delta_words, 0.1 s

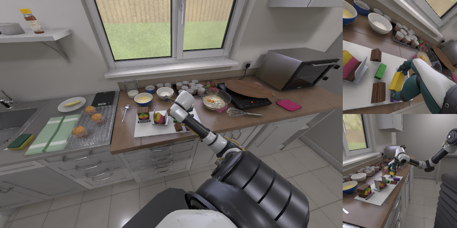R 76 510 527, -2 100 0, 29 0 96, 56, tips 15 9 125, 24 80 125, 6 79 125, -10 41 61, -22 40 55. Base. Head -40 43. Camera 1527, 0 69 72, 100 0 0

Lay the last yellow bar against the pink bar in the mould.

R left 52 up 24 away 9 tipaway 2 ccw 3 tipleft 9 close 16t499504500i500497500m500498500r500500500l501500500 B500500500
